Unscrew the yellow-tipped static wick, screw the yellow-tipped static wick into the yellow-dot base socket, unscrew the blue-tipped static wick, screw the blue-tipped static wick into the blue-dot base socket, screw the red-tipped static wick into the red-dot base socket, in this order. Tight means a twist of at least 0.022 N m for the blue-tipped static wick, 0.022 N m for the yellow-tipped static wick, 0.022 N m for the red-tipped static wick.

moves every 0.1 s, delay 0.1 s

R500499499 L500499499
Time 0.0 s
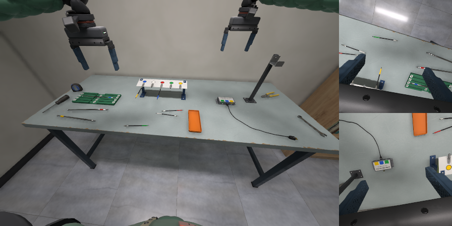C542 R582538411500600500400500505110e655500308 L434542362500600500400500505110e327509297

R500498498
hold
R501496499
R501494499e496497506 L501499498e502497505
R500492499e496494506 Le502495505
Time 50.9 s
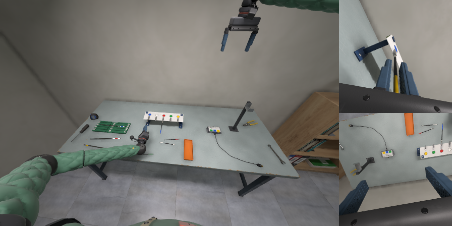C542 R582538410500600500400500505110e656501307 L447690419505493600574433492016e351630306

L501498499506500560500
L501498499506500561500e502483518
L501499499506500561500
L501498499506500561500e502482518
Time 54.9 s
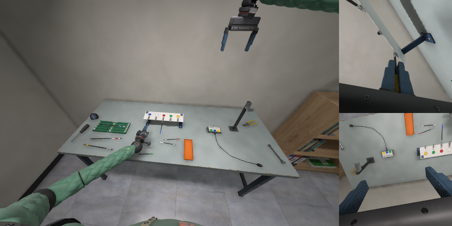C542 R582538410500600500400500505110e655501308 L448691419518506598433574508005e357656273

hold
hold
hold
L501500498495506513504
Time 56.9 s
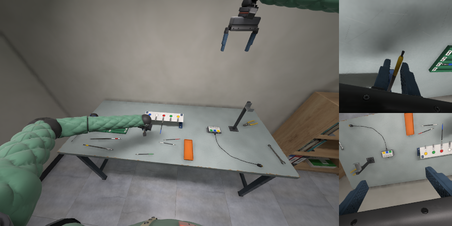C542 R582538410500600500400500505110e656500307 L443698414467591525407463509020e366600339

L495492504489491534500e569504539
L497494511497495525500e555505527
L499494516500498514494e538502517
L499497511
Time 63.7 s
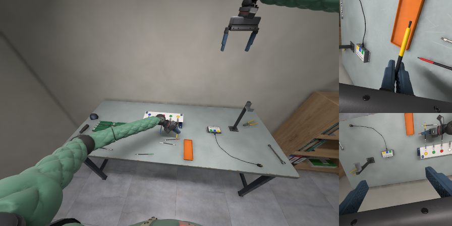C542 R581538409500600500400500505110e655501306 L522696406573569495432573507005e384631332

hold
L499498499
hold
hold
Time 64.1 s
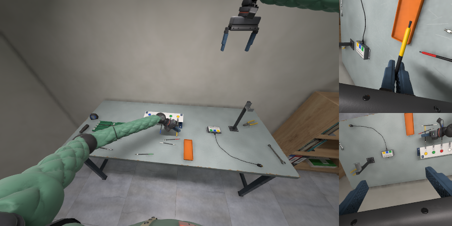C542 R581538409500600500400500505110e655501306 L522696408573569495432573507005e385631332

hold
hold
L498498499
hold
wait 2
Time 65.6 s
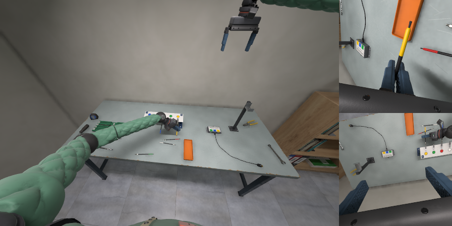C542 R582538409500600500400500505110e655501306 L521696410571571495430571508005e386629334

L494502500502500524500
L492503501503501529500e526465534
L492502501504501530500e531466533
L491501501504500531500
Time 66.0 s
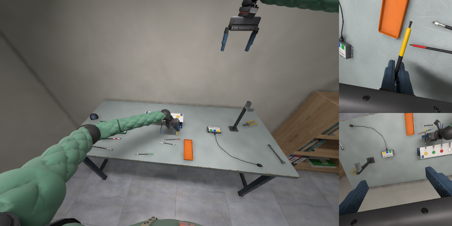C542 R582538409500600500400500505110e655501307 L520697411549587498413549509005e390620343

L491501501504500531500
L491500501504501531500
L491499501503501530500e551479523
L491498501503501530500e555481521
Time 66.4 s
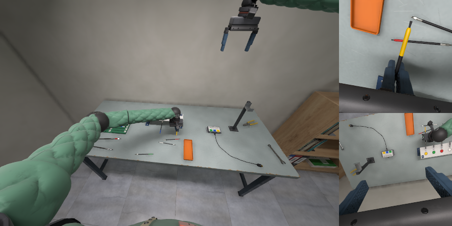C542 R581538409500600500400500505110e655501307 L516698411501600503401501511005e408606356

L491498501503501530500e557484517
L491497501504501531500
L491496500503500529500
L494497499502500518500
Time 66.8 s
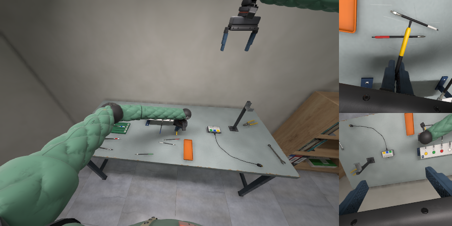C542 R581538409500600500400500505110e654500307 L513697412460591508409460510005e427599361

L496498497
L497499496500501501500
R496497498
hold
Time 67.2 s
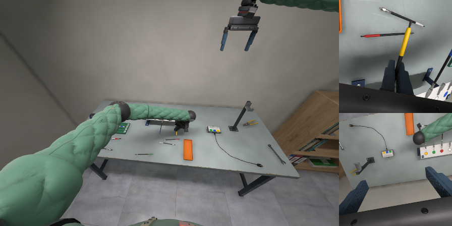C542 R581538409500600500400500505110e654500306 L511697411450586509414450509005e430599361

R499498497 L498499496
L499499497
hold
L499499498500500500515
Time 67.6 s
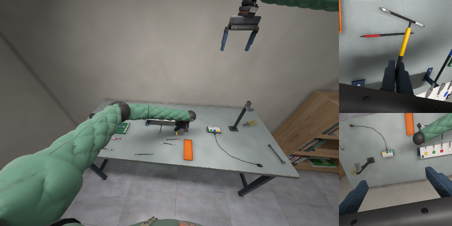C542 R581538409500600500400500505110e654500306 L512697411450586509414450509005e430599361

hold
hold
L499499499
hold
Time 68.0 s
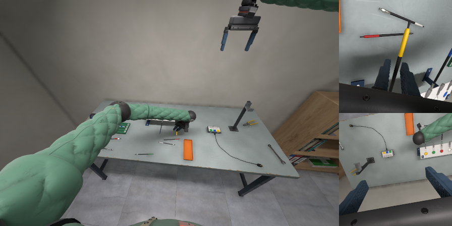C542 R581538409500600500400500505110e654500306 L512697411450586509414449509020e430599361

R499498499 L500499499499499500500
L500499497497499497500
R498498498 L503501492496499483500
L505502487497500467500e446516488
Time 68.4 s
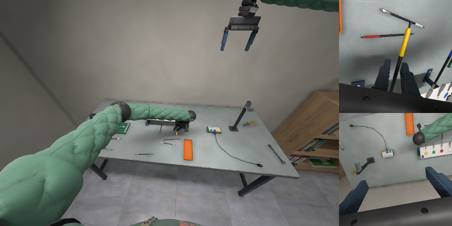C542 R581538409500600500400500505110e654500306 L512697411453588506412453510020e426601360

L505502485503501456500e424521479
R495497498 L506499486511501453500
L506497492519499461500
R500499498 L505496499526496471500e455522473
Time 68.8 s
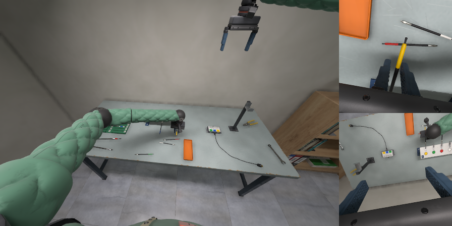C542 R580538409500600500400500505110e655500306 L515698405510599514401508510020e394609349

R503499499 L507495503528494478500e469524475
L505496504528492480500e475536469
R500500500 L503495504527490482500e483548463
L500494504526489483500
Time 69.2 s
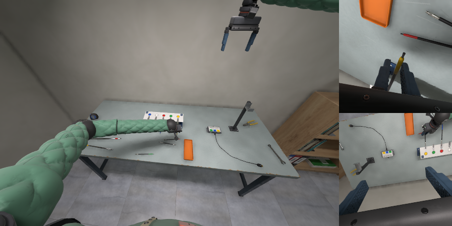C542 R582538409500600500400500505110e655501307 L518696408534579550407534510020e382622338

L499493504526488483500
L498492504526486483500
L497493502525484482500e516563447
L497493501524483482500e524559448
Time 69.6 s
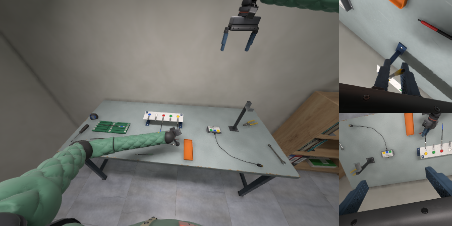C542 R581538409500600500400500505110e655501307 L518693410537548580415553508020e383646317

L497493502524482481500e532555451
L496493501523480479500e541551455
L495494500518482481480e538537467
L496496498510489489500
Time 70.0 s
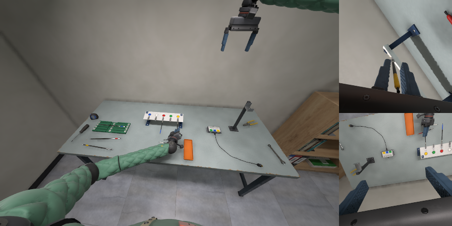C542 R582538410500600500400500505110e655501307 L517691412523512597431572507020e395665300

hold
hold
hold
hold
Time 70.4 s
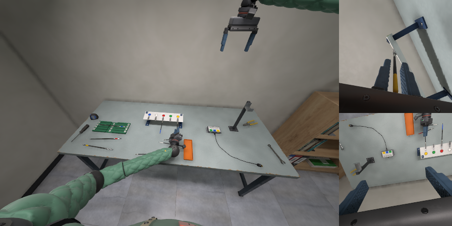C542 R581538410500600500400500505110e654501308 L516691411517506598434575507020e396667298

hold
L499500499
L499500499501500510500
L498500499503500532500e501489519
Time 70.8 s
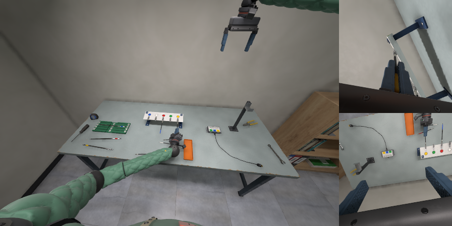C542 R581538410500600500400500505110e655501308 L516691411517505598434575507005e396667298

L498501500505500550500
L498501500506500558500e501479533
L498501500506500561500
L497500500506500562500e505477535
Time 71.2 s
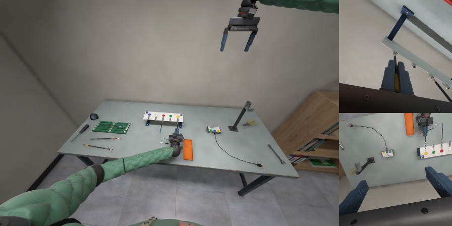C542 R581538410500600500400500505110e654501308 L516691411512508599402514511005e395659310

L497500500506500561500
L497500500506500561500e508476532
L497500500506500561500
L497499500506500562500e511475532
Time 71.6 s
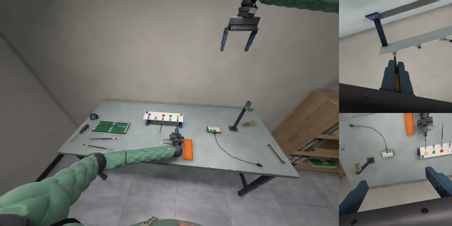C542 R581538410500600500400500505110e654501307 L516691411505506600426433508005e397650321

L497499500506500562500
L497498500506500561500e512474530
L497498500506501561500
L497498500506501562500e513470529
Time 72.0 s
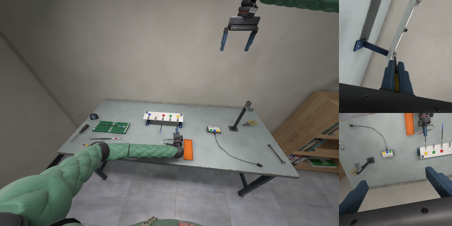C542 R581538410500600500400500505110e654501307 L515690411502500600492400501005e400642330

L498498500506501562500
L498498500506501561500e514469528
R498498498 L498498500506501562500
L499498499506500561500e517467527
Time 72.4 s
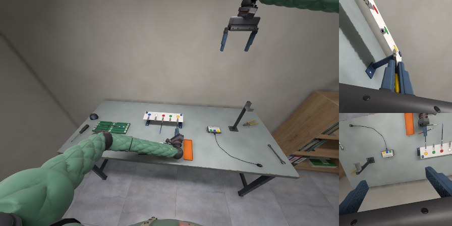C542 R581538409500600500400500505110e654501307 L515690411506492600579439491005e405627343

L499498499506500560500
L499498499505500560500e520463525
L499498499505500561500
L500499499506500561500e526461524
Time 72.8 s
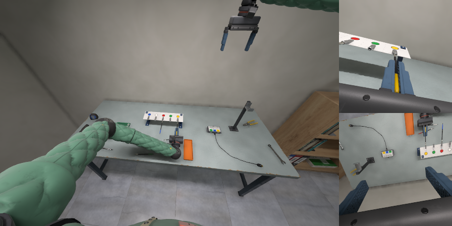C542 R581538409500600500400500505110e654501306 L516690411512491599599510489005e410617351

L499499499506500553511
L499498499503500530500
hold
hold
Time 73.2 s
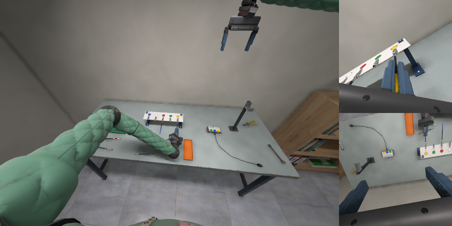C542 R581538409500600500400500505110e654501306 L516690411517494598569572492005e417603358

hold
hold
hold
hold
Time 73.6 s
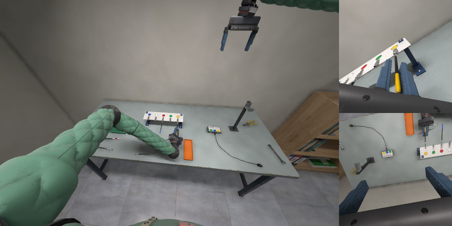C542 R581538409500600500400500505110e655501307 L516690411517494598569572492016e417603358

hold
hold
L500499499
hold
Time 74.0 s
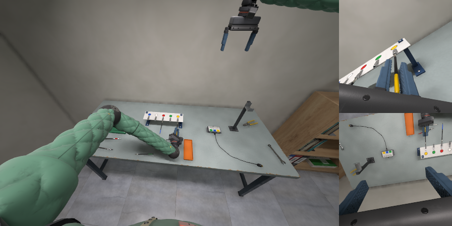C542 R581538409500600500400500505110e654501307 L516690411517494598569572492016e417603358

L500498499
hold
hold
L499499499498500477500e496517492
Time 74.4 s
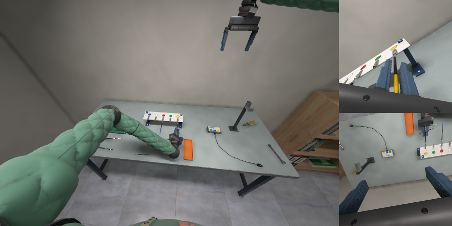C542 R581538409500600500400500505110e655501307 L516690411517494598569572492016e417603358

L499498499495500453500
L497499499494500441500e481541477
L496498499494500439500
L497499499494500440500e487538476
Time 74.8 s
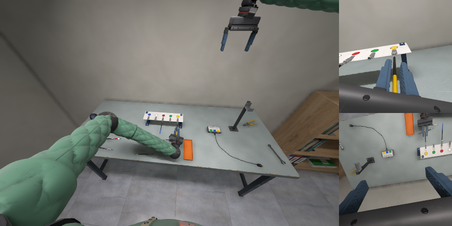C542 R581538409500600500400500505110e654501307 L516690411512491599598516489016e409617350

L497499499494500441500
L499499499495500441500e493533477
L498500498495500441500
L499499498494500440500e494530476
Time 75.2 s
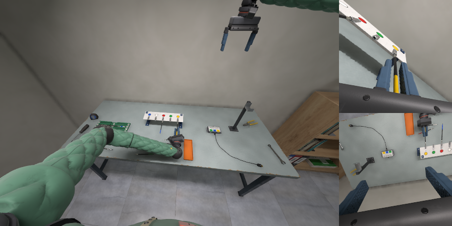C542 R581538409500600500400500505110e655501307 L516690411506493600583445491016e405628343

L498500498494500440500
L498499499494500441500e495526476
L498501498494500440500
L500499499495500440500e496524477
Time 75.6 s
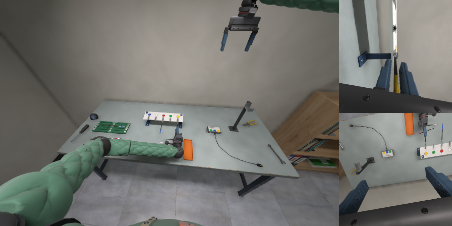C542 R581538409500600500400500505110e655501307 L515691411502500600503400500016e400643329

L500501498495500440500
L500499500495500441500e497521477
L499500499494501440500
L500499499494501441500e498519476
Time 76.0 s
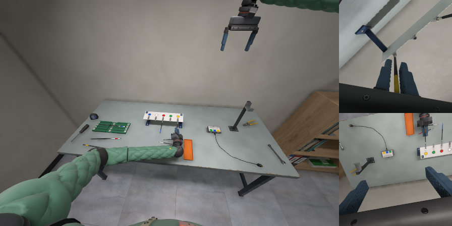C542 R581538410500600500400500505110e655501307 L516691412505506600427432508016e397652319

L500500498494500440500
L501498498494500441500e502520475
L501499498494500442500
L500498499494500441500e505519474
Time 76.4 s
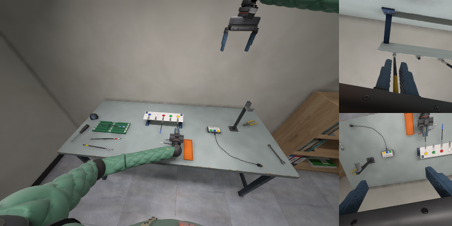C542 R581538410500600500400500505110e655501307 L516691411511509599401502511016e396659310

L500498498494500440500e508520473
L500497499495500441500e509519474
L500498498495500444484e512519475
L499498499497500464500
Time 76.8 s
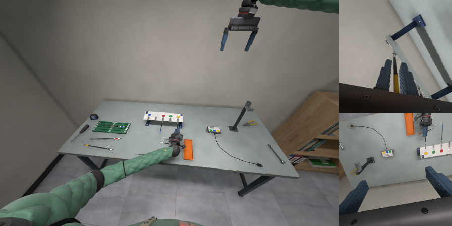C542 R581538410500600500400500505110e655501307 L517691412518505598443582506016e398669295

L499499499499500484500
hold
L499499499
hold
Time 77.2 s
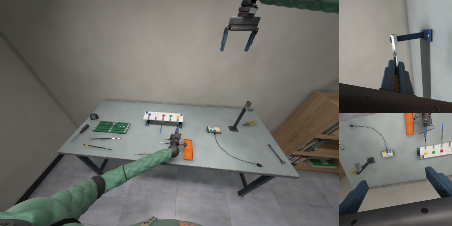C542 R581538410500600500400500505110e654501308 L517691412519503598463593504005e399670293

L499499499500500503500
L499499499502500521500e500492514
L498500499504500542500e497485525
L498500499506500555500e496480532
L498500499507500559500e498479534
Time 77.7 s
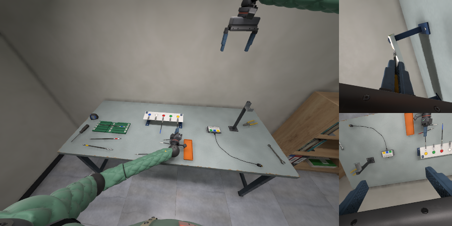C542 R581538410500600500400500505110e654501308 L517691412517506598431572508005e396666300

L498500499506500561500
L498499499506500561500e503478534
L498499499506500560500
L498499499506500561500e507477534
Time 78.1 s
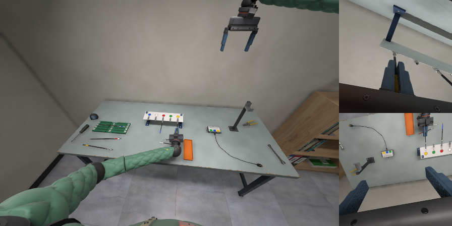C542 R581538410500600500400500505110e655501307 L516691411511508599401505511005e396659309

L498499499506500561500
L498498499506501562500e510476532
L498498499506501561500e511475531
L499498499506501560500
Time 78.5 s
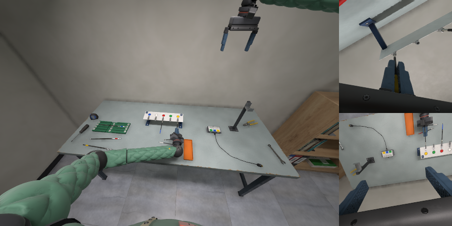C542 R581538410500600500400500505110e654501307 L515691411504505600441419506005e398647324

L499498499506501561500e513476529
L499498499506501561500e513474530
L500498499506501559500
L500498499506501561500e514472527
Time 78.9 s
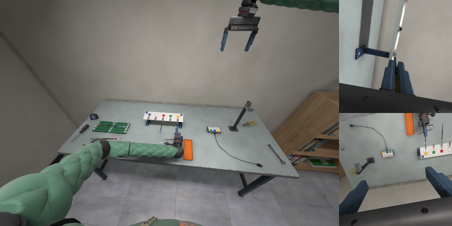C542 R581538409500600500400500505110e654501307 L515690411502497600523403497005e402637335

L500498499505501561500
L500498499505501560500e516469527
L501499499506501560500
L501499499505500560500e519466526
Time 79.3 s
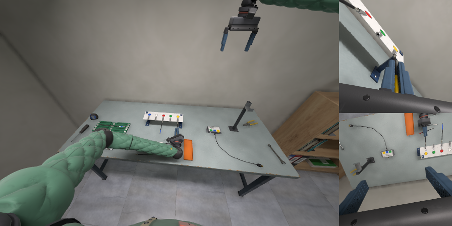C542 R581538409500600500400500505110e655501307 L516690411507491599589455490005e406625345

L501499499505500559500
L501499499505500561500e523463525
L501500499506500560500
L501500499506500561500e529461523
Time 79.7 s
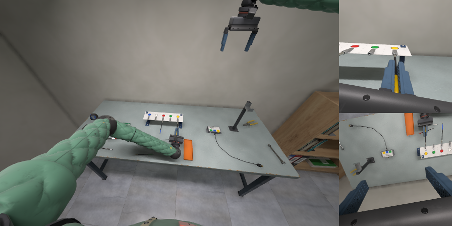C542 R581538409500600500400500505110e654501307 L516690411513491599595528490005e412614353

L501500499506500561500
L500500499506501559510e535462519
L500499499505501542500
L500499499502501519500
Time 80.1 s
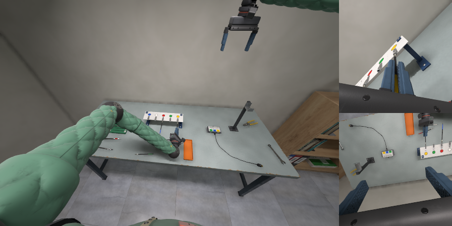C542 R581538409500600500400500505110e654501307 L516690411519497598532595497005e425594363

hold
hold
hold
R499498498
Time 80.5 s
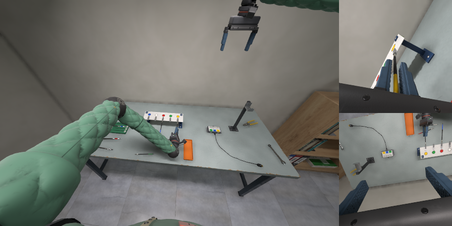C542 R581538409500600500400500505110e654500307 L516690411519498598525597497015e425593363

hold
hold
L499498499498500475500
L498498499495500451500e475537484
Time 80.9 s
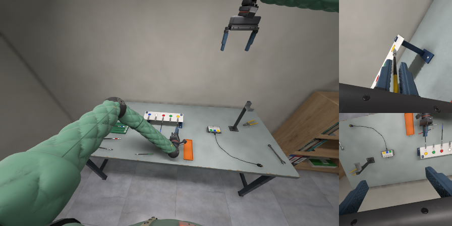C542 R581538409500600500400500505110e654501307 L517690411519498598527596497015e423596362

L496499498494500440500
L497496499494500440500e478541479
L497498499494500439500e481542477
L498498499495500439500
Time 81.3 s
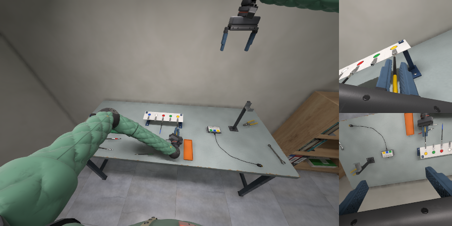C542 R581538409500600500400500505110e655501307 L516690411514493599590542490015e412612353

L498499498495500440500e487539476
L497500499494500439500
L498498499494500439500e491534477
L497500499494500440500
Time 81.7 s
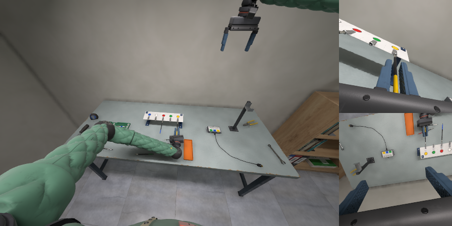C542 R581538409500600500400500505110e655501307 L516690411507493599590458490015e405628343

L498499499495500440500e494530476
L498500498495500441500
L499500498495500440500e496527476
L499501498494500439500
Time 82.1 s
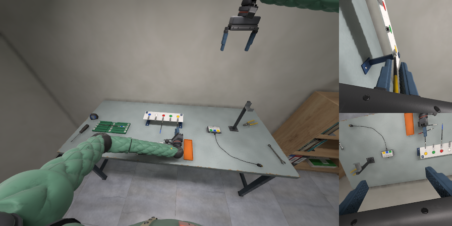C542 R581538409500600500400500505110e655501307 L515690411502498600528404497015e401640333

L500499499494500438500e496525475
L500500499494501440500
L500500499495501441500e497521476
L499501498494500440500
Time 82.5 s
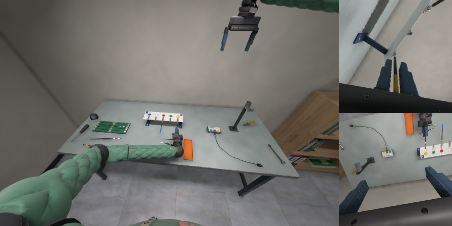C542 R581538410500600500400500505110e655501307 L516691412504505600445417506015e397650321

L500499499494500439500e499521475
L500499499494500439500
L500498499494500440500e501520475
L501499498494500439500e503520474
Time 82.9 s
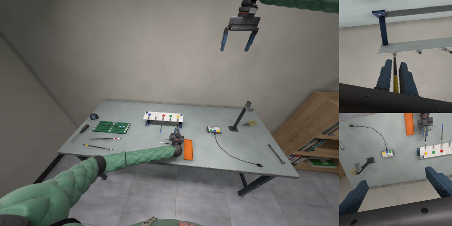C542 R581538410500600500400500505110e655501307 L516691412510509599401490511015e396659309

L501498499494500440500
L501498498494500441500e508521472
L499498498494500440500e510520473
L499497499495500444484e511517476
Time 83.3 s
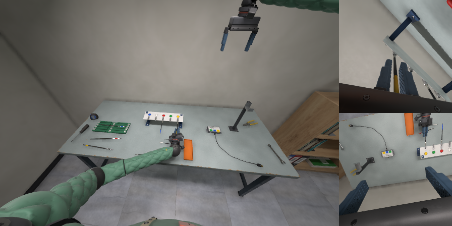C542 R581538410500600500400500505110e655501307 L517691412517507598428569507015e397667297

L499499498497500462500
hold
hold
L499499498500500503500
